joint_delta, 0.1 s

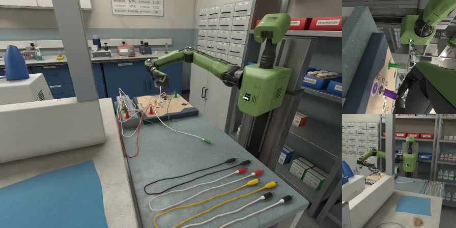R joints -21 109 75 94 6, 435 -397 77, 59 61 -53, -68 73 9, 0, tips 17 37 106, 19 53 108, 6 45 63, -10 44 56. Torso joints 462. Base. Camera 956 455 411, -51 -73 -45, -82 57 1

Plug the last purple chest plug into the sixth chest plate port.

R493499502496494500t501507496i501493496m500500500r500500500 B500500500
